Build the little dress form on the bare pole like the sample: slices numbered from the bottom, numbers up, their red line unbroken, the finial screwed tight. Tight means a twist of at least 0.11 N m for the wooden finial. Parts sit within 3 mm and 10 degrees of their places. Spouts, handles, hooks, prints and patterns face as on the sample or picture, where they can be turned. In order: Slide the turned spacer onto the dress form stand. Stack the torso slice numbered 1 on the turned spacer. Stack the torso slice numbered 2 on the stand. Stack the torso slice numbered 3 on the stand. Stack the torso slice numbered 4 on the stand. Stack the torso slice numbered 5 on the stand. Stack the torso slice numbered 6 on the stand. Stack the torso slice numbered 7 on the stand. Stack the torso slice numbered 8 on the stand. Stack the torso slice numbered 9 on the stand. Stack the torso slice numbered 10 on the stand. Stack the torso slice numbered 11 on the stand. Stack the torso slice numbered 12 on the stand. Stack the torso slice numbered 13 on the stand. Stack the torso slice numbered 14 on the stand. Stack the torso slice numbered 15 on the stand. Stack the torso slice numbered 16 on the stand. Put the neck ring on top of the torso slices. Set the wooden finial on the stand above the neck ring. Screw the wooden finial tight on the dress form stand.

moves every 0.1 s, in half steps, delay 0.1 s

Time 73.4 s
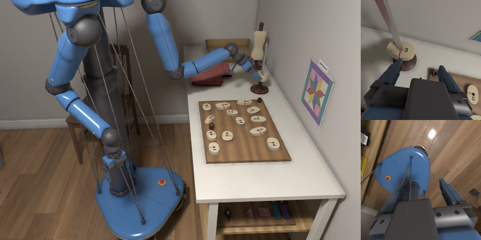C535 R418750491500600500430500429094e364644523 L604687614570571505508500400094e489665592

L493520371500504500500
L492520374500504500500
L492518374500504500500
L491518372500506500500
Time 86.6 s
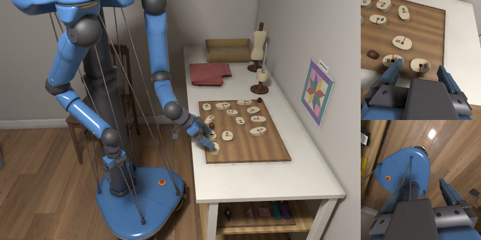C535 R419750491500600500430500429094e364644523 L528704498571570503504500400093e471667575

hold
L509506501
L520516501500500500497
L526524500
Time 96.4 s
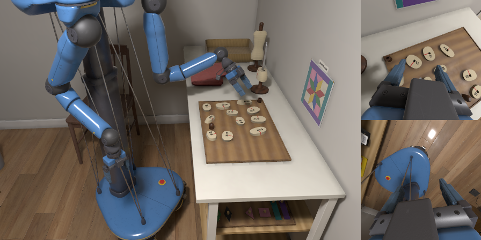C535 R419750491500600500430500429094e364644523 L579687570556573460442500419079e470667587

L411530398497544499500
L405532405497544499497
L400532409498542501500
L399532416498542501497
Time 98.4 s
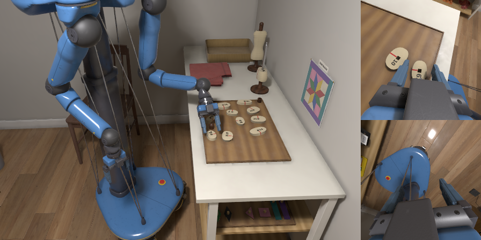C535 R419750491500600500430500429094e364644523 L532711519516571431402500478057e451665595

L500518500500500500497
L500510500
L500502500500500500497
hold
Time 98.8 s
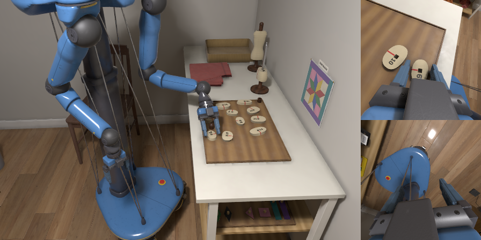C535 R419750491500600500430500429094e364644523 L532714519516571431402500478051e451665595

L500500500500500500497
hold
L500500500500500500497
hold
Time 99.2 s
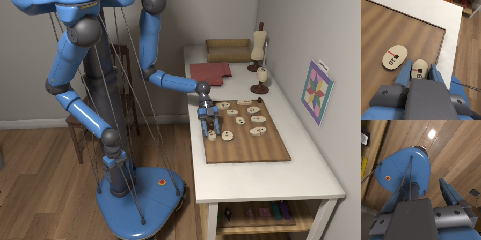C535 R419750491500600500430500429094e364644523 L532714519516571431402500478045e451665595

L500498500500500500497
hold
hold
L500500500500500500497
hold
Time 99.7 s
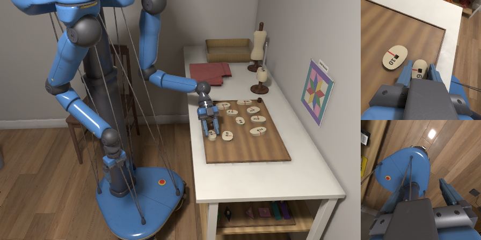C535 R419750491500600500430500429094e364644523 L532714519516571431402500478043e451665595

hold
hold
L501480502500498500497
L504458505500496500500
L522442521503484501500
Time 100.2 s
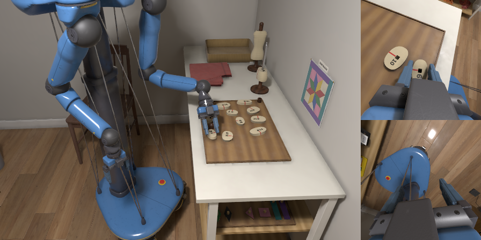C535 R419750491500600500430500429094e364644523 L532711519516570431403500477041e451665595

L545430540504468500500
L565426560506456500500
L579430571508446499500
L585434575508442499500
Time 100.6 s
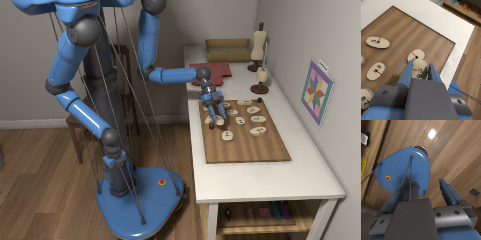C535 R419750491500600500430500429094e364644523 L543696530533573440412501453041e450665594

L586436577507442501500
L586438579508442503500
L585438580508440503500
L585438580508440503500
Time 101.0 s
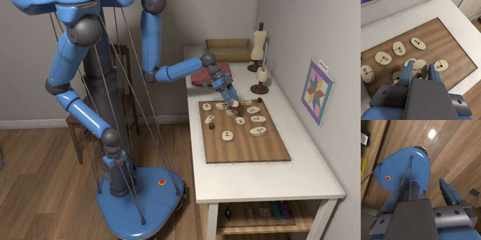C535 R419750491500600500430500429094e364644523 L562682547554577464441504419041e458667590

L585438580508440503500
L585438580508442503500
L583438581507442506500
L583438583505440507500
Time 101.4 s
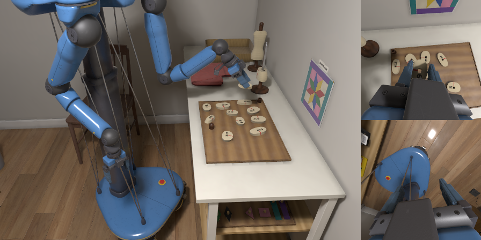C535 R419750491500600500430500429094e364644523 L580668565561579494481507402041e477667584

L583436583505440507500
L579438582505442507500
L575440582505442507500
L568444580502440504500
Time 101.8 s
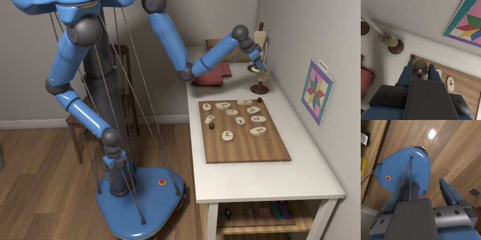C535 R419750491500600500430500429094e364644523 L598655583553582523526510404041e504660580

L557450582501440502500
L549458582501442497500
L540464581502442495500
L531470580501442493500
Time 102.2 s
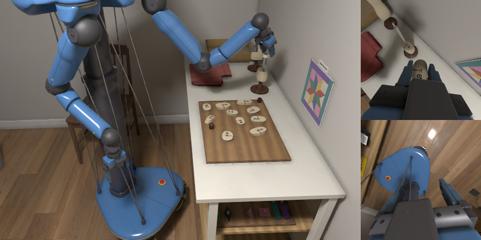C535 R419750491500600500430500429094e364644523 L610645601537582544566511425041e524648581

L524474579503444492500
L518478577507444491500
L513482575508444488500
L506488573508444488500
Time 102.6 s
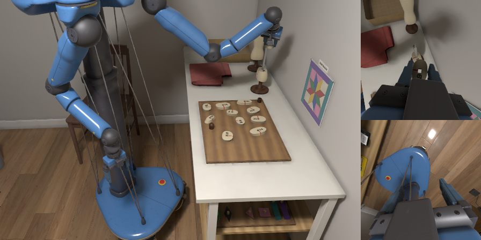C535 R419750491500600500430500429094e364644523 L615640618519578559592507461041e536637585

L503490570511448489500
L499492561511456491500
L498496548510464494500
L498498533507474497500
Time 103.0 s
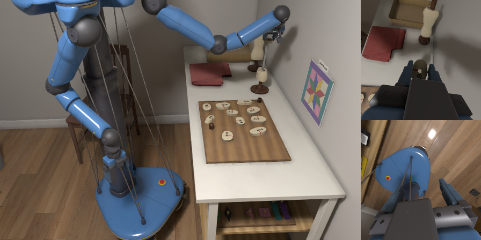C535 R419750491500600500430500429094e364644523 L616638633500573569600502498041e542629589

L498498520506484498500
L497498510502492499500
hold
hold
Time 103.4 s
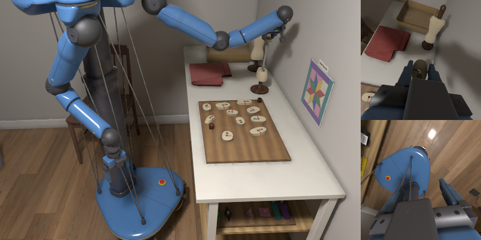C535 R419750491500600500430500429094e364644523 L615637637493571570600500509041e545625591

hold
L498510501
L498520501
L498524501
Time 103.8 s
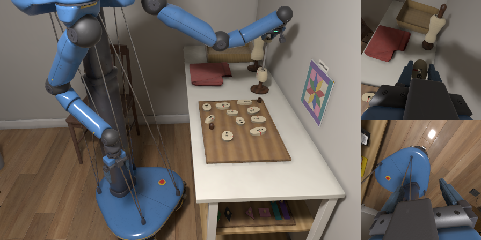C535 R419750491500600500430500429094e364644523 L615639637493571570600500509041e545625591

L500522500
L500524500
L499524498
L499526498
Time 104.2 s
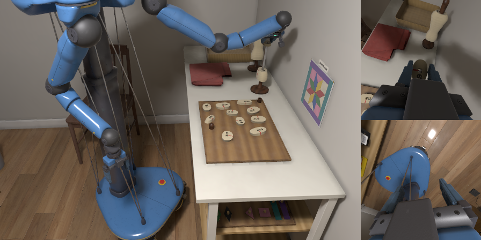C535 R419750491500600500430500429094e364644523 L615645637493571570600501509041e543627591

L500530500
L500544500
L500558500
L500574500
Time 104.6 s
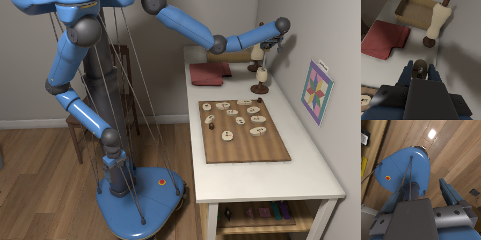C535 R419750491500600500430500429094e364644523 L615653637493571570600500509041e542630591

L500582500
L500584500
L500578500
L500564500
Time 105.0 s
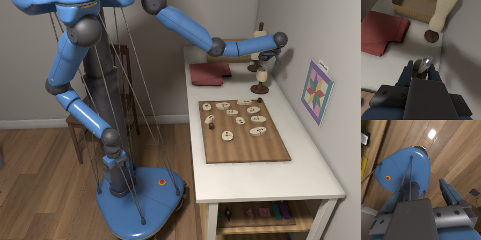C535 R419750491500600500430500429094e364644523 L615671637493571570600501509041e539633591

L499550498
L499536498
L500524500499500498517
L500512500
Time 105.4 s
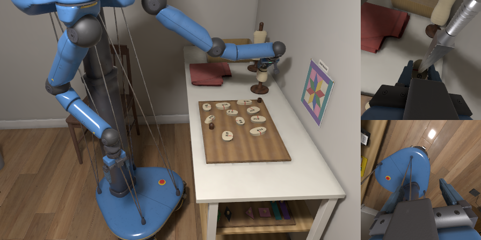C535 R419750491500600500430500429094e364644523 L615681637493571570600500509041e539633591

hold
hold
hold
hold
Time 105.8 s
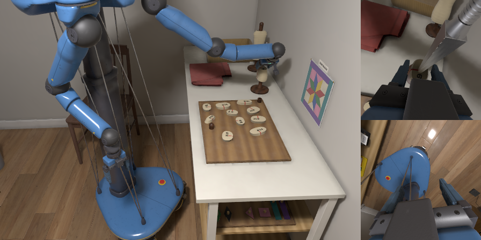C535 R419750491500600500430500429094e364644523 L615682637494571570600500509058e539633591

hold
hold
L500490485
L502480467500502500500
L497476445501508502500
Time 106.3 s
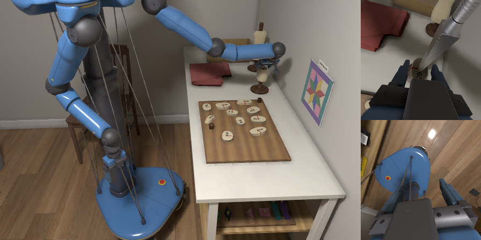C535 R419750491500600500430500429094e364644523 L615681635494571570600500509058e539633590

L487480432502514499500
L472496432502528499500
L457510438500540500500
L447522440500548500500
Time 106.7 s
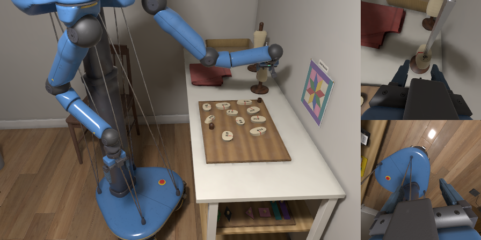C535 R419750491500600500430500429094e364644523 L611679620506571571600500492058e531642584

L441528440500552500500
L436532440501556502500
L438532439503556501500
L438532439500556500500
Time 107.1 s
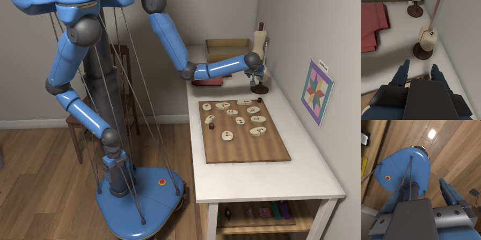C535 R419750491500600500430500429094e364644523 L598685607533571562588500453058e505659582

L438532439500556500500
L438532439500556500500
L438532439500556500500
L438534439500556500500
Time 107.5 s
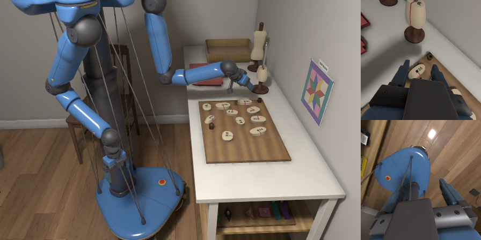C535 R419750491500600500430500429094e364644523 L584692593557571543560500420058e477667584

L437534437500556500500
L437532437500554500500
L439530441498552501500
L446526448498546501500
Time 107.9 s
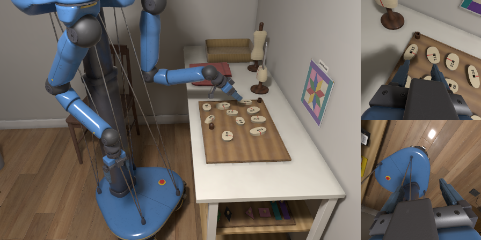C535 R419750491500600500430500429094e364644523 L570699579569570516522501402058e455666590

L456522455500540500500
L467518466500530500500
L478512479500520500500
L488506487498510501500
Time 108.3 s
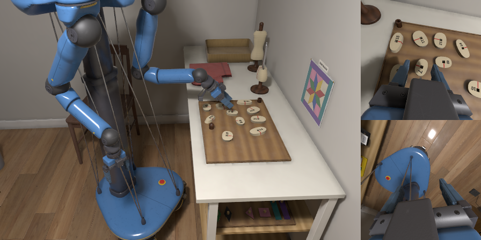C535 R419750491500600500430500429094e364644523 L561703570571571497495501400058e443663594

hold
L500502500500500500500
hold
hold
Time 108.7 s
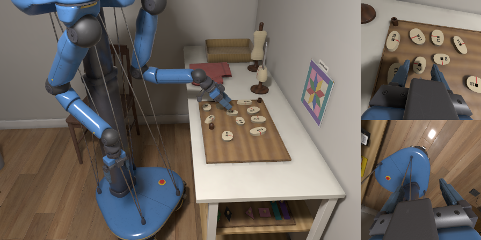C535 R419750491500600500430500429094e364644523 L560704569571571494492500400058e441663594

L506504500
L514512498500502500497
L523522497
L527530498
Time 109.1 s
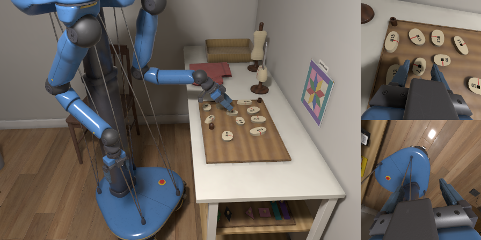C535 R419750491500600500430500429094e364644523 L562706569571571494491500400058e442663593

L523532499
L513530499
L504526498500500500497
L500520500
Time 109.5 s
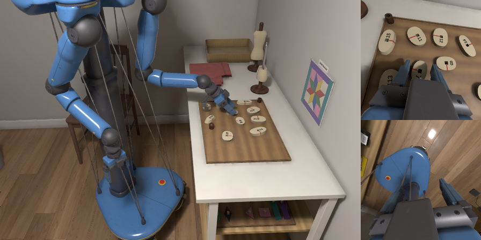C535 R419750491500600500430500429094e364644523 L566713569571571494491500400052e447665592

L500512500500500500497
hold
L500500500500500500497
hold
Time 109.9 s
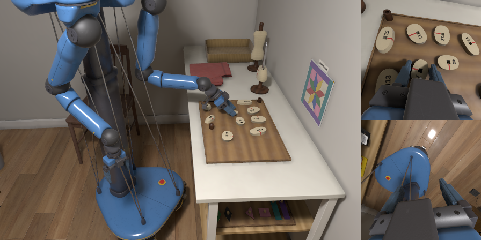C535 R419750491500600500430500429094e364644523 L566715569571571494491500400046e447665592

L498500501500500500497
hold
L500500500500500500497
hold
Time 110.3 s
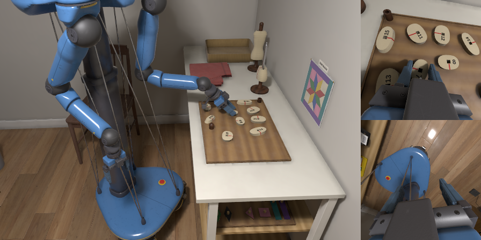C535 R419750491500600500430500429094e364644523 L566715569571570494491500400042e447665592

hold
L500488500500500500497
L500468500
L510446509501492502500
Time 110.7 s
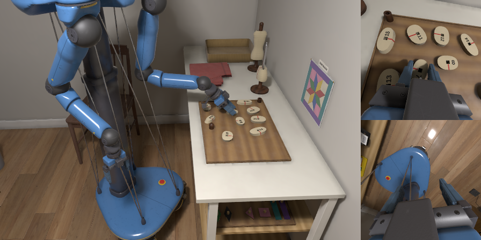C535 R419750491500600500430500429094e364644523 L566713569571571494491500400040e447665592

L523428525501482502500
L541416542501472502500
L555410555502460504497
L563408563503454503500
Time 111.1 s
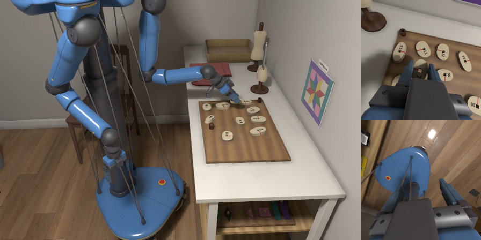C535 R419750491500600500430500429094e364644523 L572697576570572506507500400039e452666590

L566408566503452503500
L565410569502450504500
L565410569502450506500
L564410567502452506500
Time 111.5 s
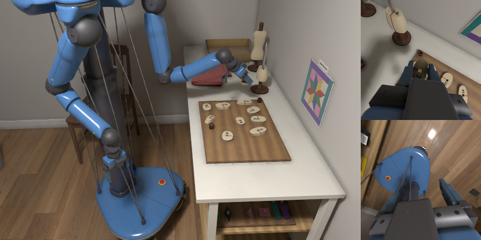C535 R419750491500600500430500429094e364644523 L587677590561573531543502410039e475667585

L561412566502452504500
L560412568502450504500
L561414570500448504500
L557420570499448503500
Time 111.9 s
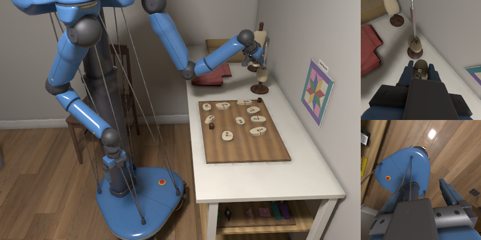C535 R419750491500600500430500429094e364644523 L600657605542575551573505432039e506659582

L550428570500446500500
L541440569501444497500
L534452568503444497500
L527464565505446496500
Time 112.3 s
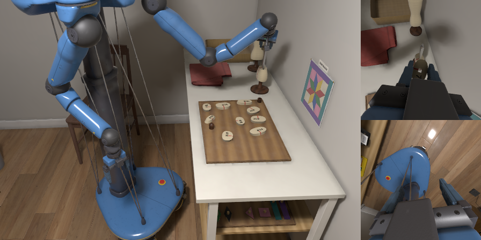C535 R419750491500600500430500429094e364644523 L611643621517575564595505469039e531642584

L518476560506450493500
L510488550506456493500
L506494541505464496500
L503498529506474498500
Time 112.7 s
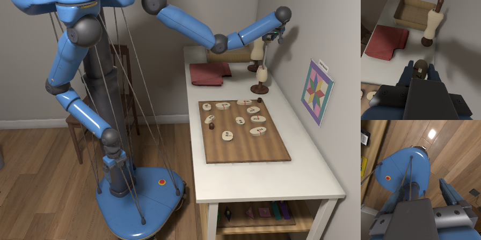C535 R419750491500600500430500429094e364644523 L615638633495572569600502506039e543628589

L501502519504482498500
L500502511501490497500
hold
hold
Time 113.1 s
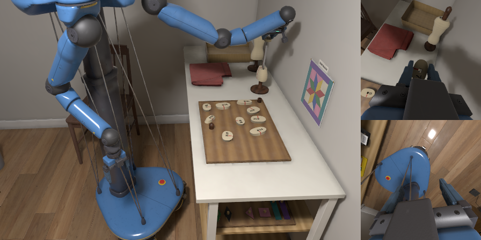C535 R419750491500600500430500429094e364644523 L615638637487571570598500518039e547622591

L497506499500496500500
L497514499500492500500
L497520499500492500500
L500522500
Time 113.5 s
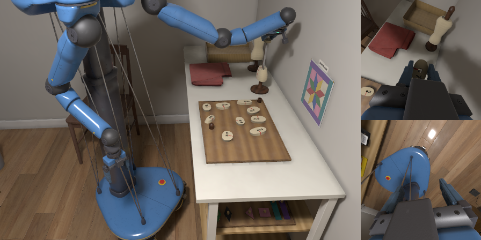C535 R419750491500600500430500429094e364644523 L615640637485571569598500522039e547622591

L500524500
L500522500
L500524500
L499526498
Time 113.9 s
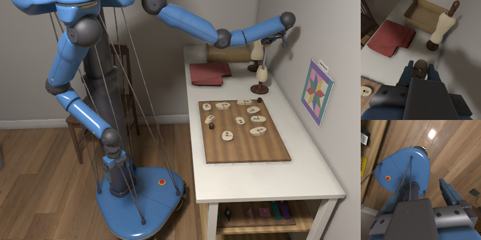C535 R419750491500600500430500429094e364644523 L615646637484571569597500523039e546623592

L500540500500500500500
L500552500
L500566500
L500576500500500500508
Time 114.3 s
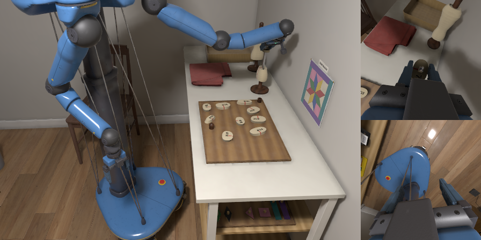C535 R419750491500600500430500429094e364644523 L615655637484570569597500523040e545625591

L500580500
L500576500
L500562500
L500548500
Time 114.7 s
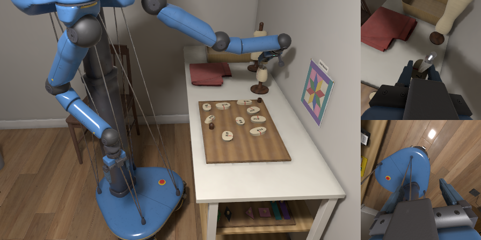C535 R419750491500600500430500429094e364644523 L615673637484570569597500523041e544626591

L500534500500500500508
L499522498500500500512
L499512498
hold
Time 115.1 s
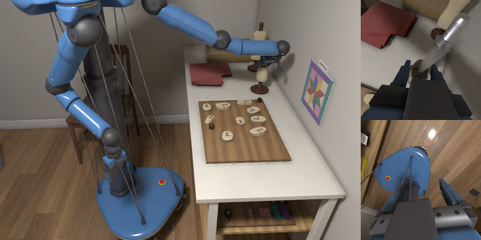C535 R419750491500600500430500429094e364644523 L615680637484570569597500523053e546624591

hold
hold
L505490485
L508480467
L504476446500506500500
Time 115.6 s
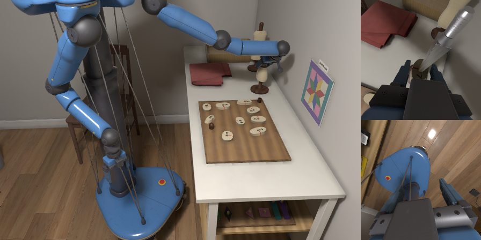C535 R419750491500600500430500429094e364644523 L615679636484570569597500523053e546624591

L500478431500514500500
L486494428500524500500
L473508433500532500500
L459520432500540500523
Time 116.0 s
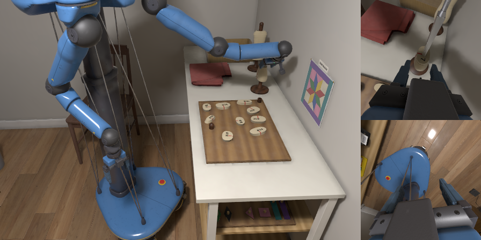C535 R419750491500600500430500429094e364644523 L615675622491571570599500512053e540633584

L451528423500550500500
L444534417500556500500
L441534414500558500500
L443536413502558499500
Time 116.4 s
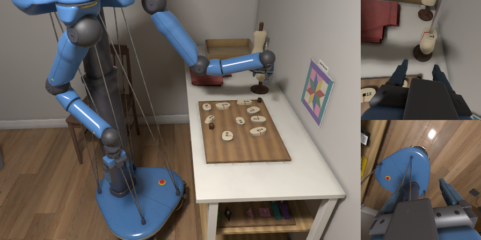C535 R419750491500600500430500429094e364644523 L604681605517571568597499476073e516653578

L444536415502558499500
L444536415501556502500
L445536414501556502500
L445536412500558500500
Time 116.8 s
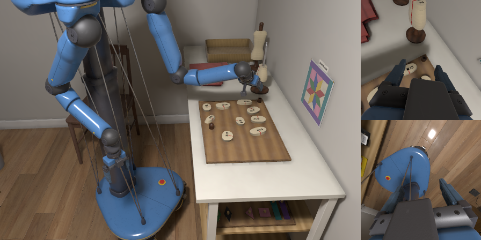C535 R419750491500600500430500429094e364644523 L591689586545570555577500436076e491664579

L442538411498558501500
L443536413498556501500
L444536415500556500500
L449532424500550500500
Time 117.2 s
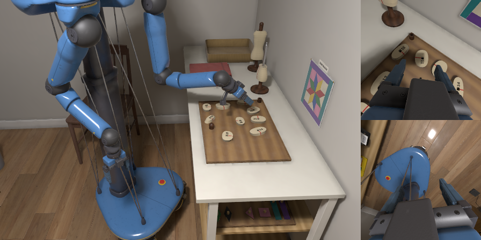C535 R419750491500600500430500429094e364644523 L578697566564571530542500409076e471667585

L458528435498542501500
L469522450498534501500
L479516463500524500500
L487508479500512500500
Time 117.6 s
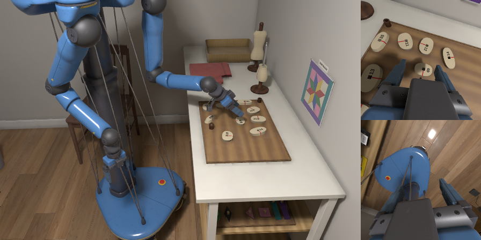C535 R419750491500600500430500429094e364644523 L569703552570571508510500401076e461667591

hold
L499500498498502501500
hold
hold
